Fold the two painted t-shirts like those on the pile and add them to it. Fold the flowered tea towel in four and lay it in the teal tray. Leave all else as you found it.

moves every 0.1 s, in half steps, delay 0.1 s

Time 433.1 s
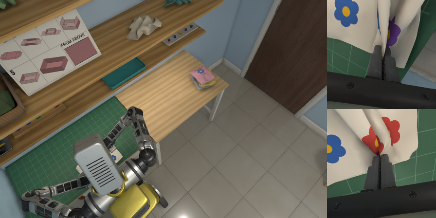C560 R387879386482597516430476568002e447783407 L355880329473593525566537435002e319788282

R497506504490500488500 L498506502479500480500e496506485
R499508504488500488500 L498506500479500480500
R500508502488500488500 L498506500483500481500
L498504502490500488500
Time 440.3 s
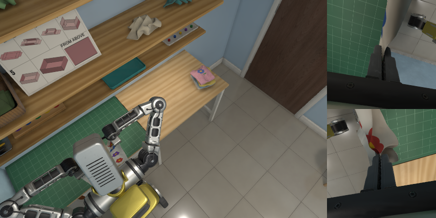C560 R417795368486598515434479572002e485741399 L370809325491599510567514427002e323749269

R510544485486500488500 L510544487489502490500
R510544487488500488500 L510544487491502490500
R505546493491500492500 L505546493495500495500
R500546500e490514509 L500546500
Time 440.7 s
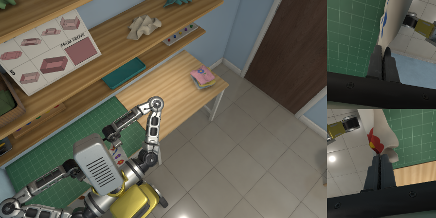C560 R419805365495600506432492573002e482744401 L372819322497600503567504426002e321754271

R497546504e491512507 L498546502
R497546504498500500500e490516509 L498546502
R498546502498500498500 L498546502
R495544507 L497544506
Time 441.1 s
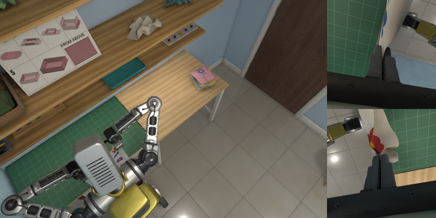C560 R418815365496600504432494573002e480748403 L372829322497600503568504426002e320759274

R480536523505500505500 L485534518505500505500e498510510
R463526541511500510500 L473522530511500510500
R456522548512500512500 L466514537514500512500
R455520549512500512500 L466514537514500512500
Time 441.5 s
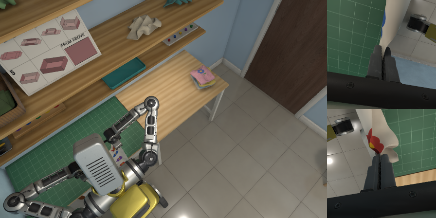C560 R413822371492599509433488573002e477751405 L368836327492599508567511427002e320762276

R455520549512500512500e489508504 L466514537514500512500
R455522549514500512500e483506503 L466516537514500512500
R455536549514500512500e481516507 L466526537516500515500
R455550551512500512500e474526508 L465536539516500515500
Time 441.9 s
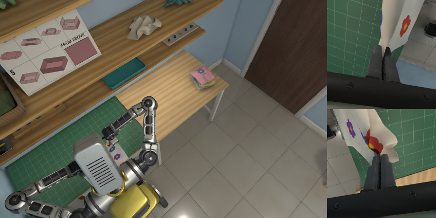C560 R403828382483597518434475571002e473754406 L360840335483597518566525429002e319764277

R453558551512500512500e470530509 L463538539516500515500
R453558551514500512500 L463538539516500515500
R453558551514500512500 L463540539516500515500
R455560549512500512500 L466540537516500515500
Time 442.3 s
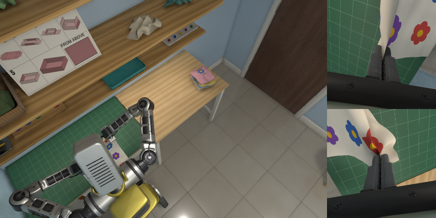C560 R393840393475593527437463568002e467760408 L352848344473592529562540432002e319769281

R461560542509500510500 L471538532516500513500
R468560533505500507500 L475538526515500510500
R471560532503502505500e471534501 L478538523513500510500e506528515
R473560532504500503500e470534499 L478540523510500512500
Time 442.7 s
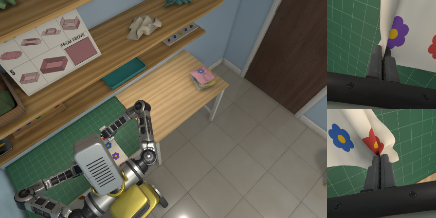C560 R385853402470590532439456566002e461769409 L346857350465585538558552437002e319776284

R473560532504500503500e468536497 L478538523510500512500
R473556528503500505500 L480534521511500510500
R483534517 L486520512507500505500
hold
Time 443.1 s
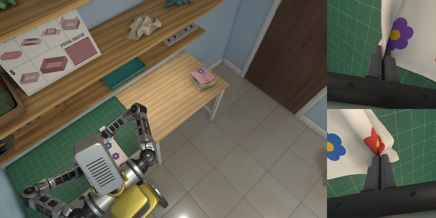C560 R379866408468589534440454565002e454776409 L341865355458579545554561442002e321783287

L500500498
L500500498
hold
hold
hold
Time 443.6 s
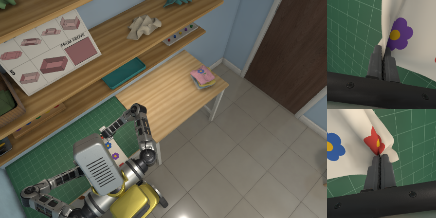C560 R379866408468588534440453565002e454777409 L341865355458579545553561442002e321784287

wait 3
R500502500 L500502500
R500514500498500498500 L500512498
R502526500495500495500 L503524496498500498500
R502532500495500493500 L503530496496500497500
R504532501493500493500e498532500 L503530496495500495500e502512502
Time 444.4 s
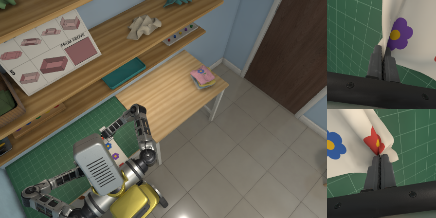C560 R379869408469590532439456566002e453779409 L341868355459580544554561442002e321785287

R504530499489500490500e500530500 L505528493489500490500e503500507
R505526497488502488500 L510526489484500485500e503498507
R503524494486500488500 L510524489481500483500e501498504
R505524495486500486500 L510524487479500480500e501496504
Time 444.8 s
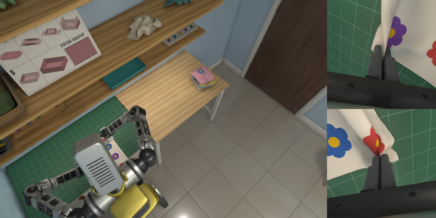C560 R380875408476594525437465569002e451784408 L343874354464585538558552437002e321787289

R504518499488500488500 L508520491481502481500e503494507
R504514499489500490500 L505516495481500483500e503492509
R504510499489500490500 L505514495481500483500e503494509
R504510501489500490500 L505514495483500483500e504496511
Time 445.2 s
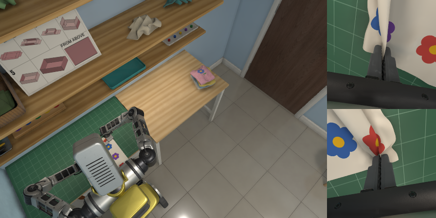C560 R380880407484597516434478572002e448786407 L344879352477594524564534431002e322786290

R502510500489500490500 L503514494483500483500e503500507
R502510498491500490500 L501514496482500485500
R495506505493500491500 L493508507486500488500
R488502514495500493500 L485504516491500492500
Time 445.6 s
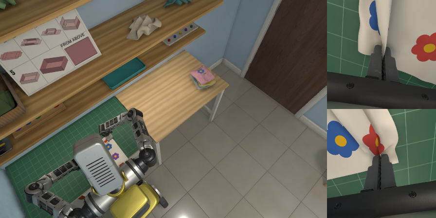C560 R381882407491599508433488573002e446788406 L345881351489599512567516427002e323786292

R485502516495500495500 L481504519493500493500
R485502516495500495500 L478502521493500493500
R485502518497500495500 L478502523493500495500
R483502517497500495500 L478502523493500495500
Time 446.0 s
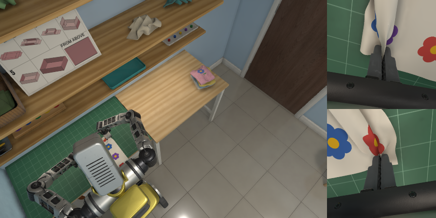C560 R378882410496600504432495573002e442790404 L342882355495600506568507427002e324788295

R485502516495500495500 L478502523493500495500
R486502514494500497500 L480502521495500495500
R490502509 L488502514
R497502504
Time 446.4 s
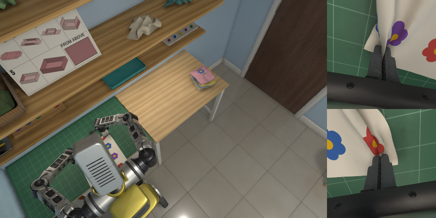C560 R375882413499600500432499574002e438793402 L337882360499600500568501427002e327790298

hold
hold
R500500500500500498500
hold
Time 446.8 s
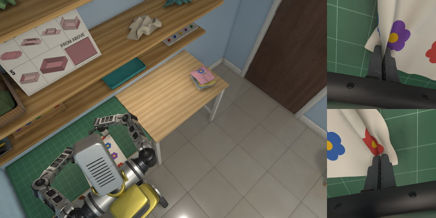C560 R374883413499600500432499573002e438794402 L336882360500600500568501427002e327791299

L498502500
hold
hold
hold
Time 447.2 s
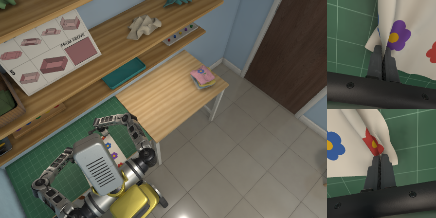C560 R374882413500600500432500573002e437794401 L336883360500600500568501427002e327791299

hold
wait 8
R500506502 L498504500
R500510502 L498508500
R500510502 L500512500
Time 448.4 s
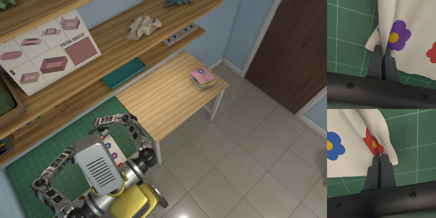C560 R374883413500600500432500574002e437794401 L336883360500600500568501427002e327791299

R498514502500500500510 L498514502498500500510
R497514504500500500506 L495512505498500500509
R495508505 L492508509500500500511
R495502505 L490506511
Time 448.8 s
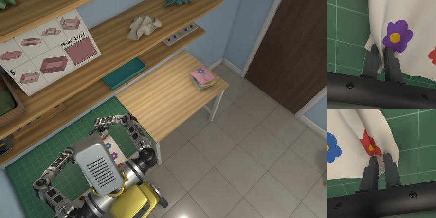C560 R374884414500600500432500574011e436795401 L336884361500600499568500427011e328792300

R495504505500500500512 L490506513500500500513
R493504507 L490506513
R493504507500500500516 L488506512500500500512
R493502505 L488506512
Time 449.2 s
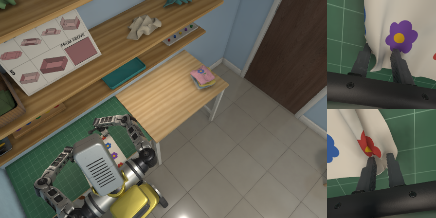C560 R373884415500600500432500574019e435796400 L334884363500600500568500427033e329793301

R493502507500498500506 L488506512500500500512
R493502507 L490506513
R495502507502500500506 L490506513502500500512
R495502507 L490506513
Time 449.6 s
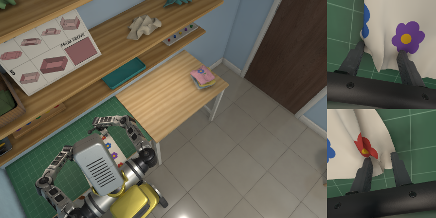C560 R372884416500600500432500573032e434797399 L332884365500600500568500426055e330794302

R493500507500500500506 L488504512500500500512
R493502505 L488502512
R495502503 L490502511
hold
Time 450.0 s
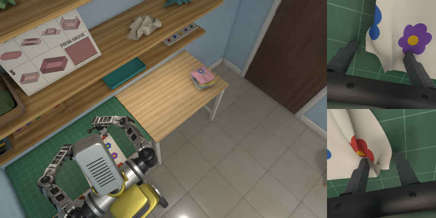C560 R371885417500600500432500573044e432797398 L330884367500600499568499426079e331795304

hold
hold
hold
hold
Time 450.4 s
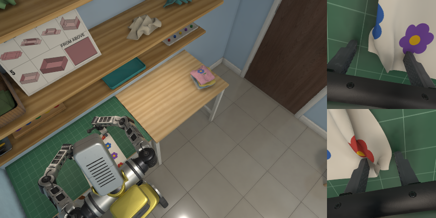C560 R371885417500600500432500573044e432797397 L329884367500600499568499426079e332795304

hold
R498486500 L498486498
R498470500500500500492 L497472493502500502488
R501470496 L500470490500500500500
R504480490498500500489 L504478488498500498488
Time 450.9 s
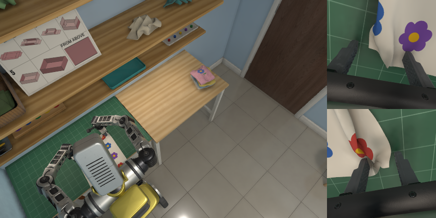C560 R371883417500600500432500573044e433795399 L329882367500600500568500426076e330793303

R506488491496500497500 L504484488
R505490493 L504488490
R503502494 L501502492
R500516498 L500518498
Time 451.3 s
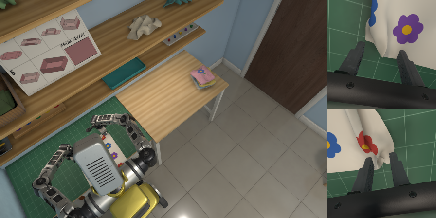C560 R371878416501600498432502573028e435793400 L330878365501600499568499426055e328790300

R500524500 L502526500
R500522500 L502524500
R500518500 L500518500
R500514500 L500516500
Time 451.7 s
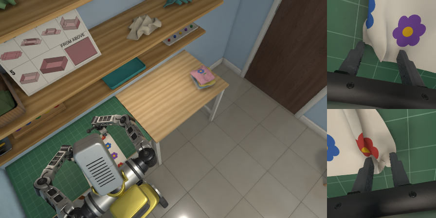C560 R372882415501600498432502573028e434795399 L330882364501600499568499426055e329793301

R500512500 L500514500
R498510500 L500510500
R498508500
L500508500
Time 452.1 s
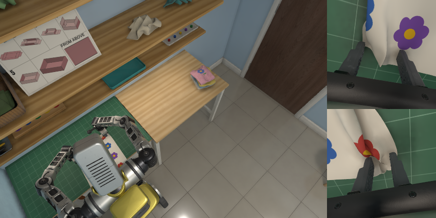C560 R372884415501600498432502573028e433797398 L330884364501600499568499426055e329794301

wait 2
R498506502498500500505 L498508502498500498507
R497504504498500500510 L495508505498500498514
R495504505 L493508507498500500500
R495506507500500500506 L492506509498500500506
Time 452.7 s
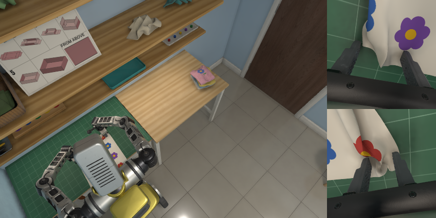C560 R371884415501600498432502573037e432798398 L330884364501600500568499426068e330795302

R497506506 L490506511
R497506508500500498506 L490506509500500500508
R497506508 L490506511
R497506508500500500507 L492506511500500500507
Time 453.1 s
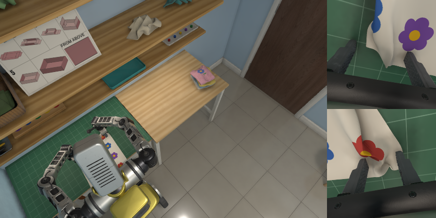C560 R371884416501600498432502573047e431798396 L328884366501600499568498426082e331796303

R494506509 L492506511
R494506509500500500506 L492506511500500500508
R497506508 L492506511
R497506508500502500506 L492506509500500500507
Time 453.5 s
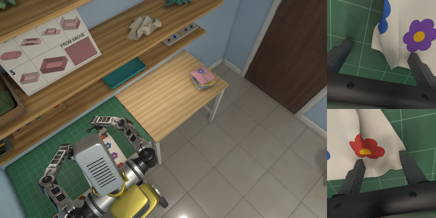C560 R370884418501600498432502573058e430799395 L327884368501600499568499427096e332797305

R496506510 L492506509
R497506508500500498506 L492506511500500500507
R497506508 L492506511
R497506508 L492506509
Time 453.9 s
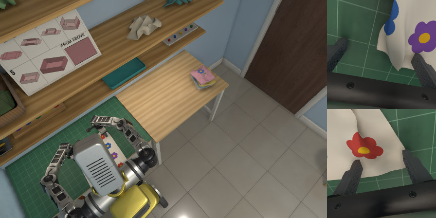C560 R369884419501600498432502573069e429800394 L326884369501600499568499427109e334797306

hold
hold
L497506504
hold
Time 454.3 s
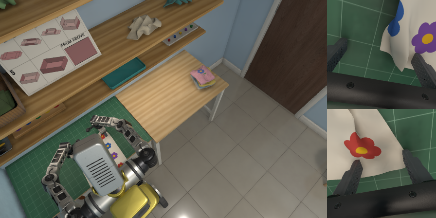C560 R369884419501600498432502573069e428800393 L325884370501600499568499427109e334798307

hold
hold
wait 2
R500486502500500500500 L502486500
R504468499500500502497 L505468497502502500479
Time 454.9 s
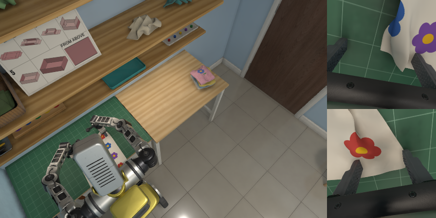C560 R369884419501600498432502573069e428800393 L325884370501600499568499427110e335798307

R512466486502502502497 L511468492
R523476471 L516480490500500500460
R526484468500502500500 L518488491
R526486468500504500495 L516490490498500500478
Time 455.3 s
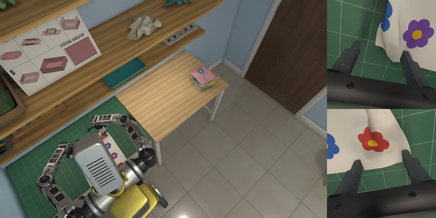C560 R372878415500600500433500574066e434793400 L327879369500600500568500426068e331793304

R526484468500504500500e527470519 L518490491e495482495
R526486466500504500492 L516492490
R528490462500504500500 L511506494
R531494456500504500500 L505522497
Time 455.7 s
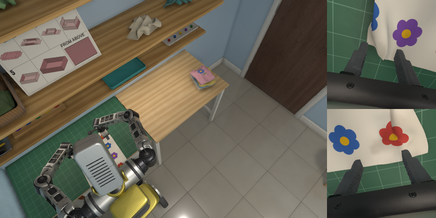C560 R377875408500600500435500576060e441787404 L331877367500600499567499426046e329790303

R534494453500504500497 L502528498
R534496455500504500494 L502526498
R529500458498504500500 L502520498500500498500
R524504465 L500514500
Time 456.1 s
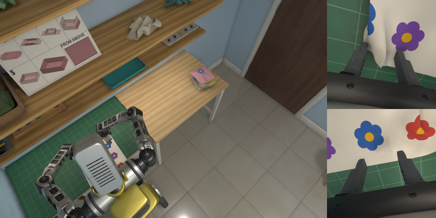C560 R385874398499600500437499578052e447784407 L332882366501600499568499426046e330793303

R524506467500502500500 L500512500
R521506469500502500500 L500510502500500500506
R516504478 L497508504
R508506491 L495508505500500500508
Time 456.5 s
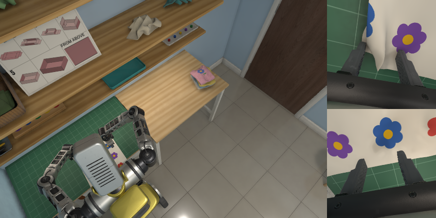C560 R389875391499600500439499579052e449783408 L331884366501600499568498426051e331795304

R503506496 L493508507
R503504496 L491508507500500500508
R503504494 L491506507
R505504495500502500500 L491504507500500500507
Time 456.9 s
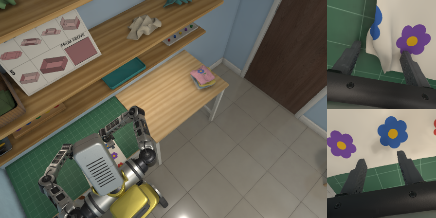C560 R390875390499600500439500579052e450783408 L330884368501600499568498426066e332795305

R505504497 L490504509
R503504496500500500497 L490504509500500502508
R503504494 L490504509
R503504494 L493504507500500500507
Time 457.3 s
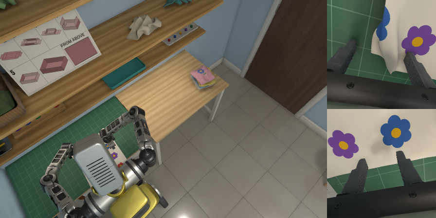C560 R391876389499600500439499579049e450784408 L329884369501600498568498426080e333796306

R505504497 L492504509
R503504496 L492504509500500500508
R503504496 L490504509
R503504494e496494499 L491504507500500500507
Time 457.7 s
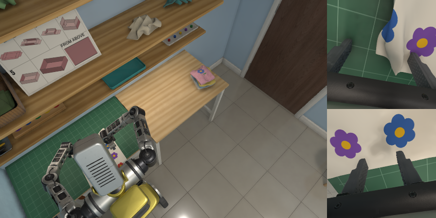C560 R392877388499600500439499579049e451784408 L327884371501600499568499427095e335797307

R503504494500502500500 L493504507
R503504496 L493504507500500500507
R505504497 L492504509
R505504495 L495504507
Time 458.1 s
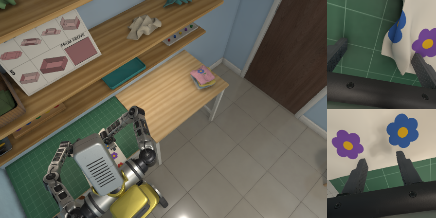C560 R393878387499600500440499580049e450783408 L326884372501600499568499427109e336798309

L495504505
hold
hold
hold
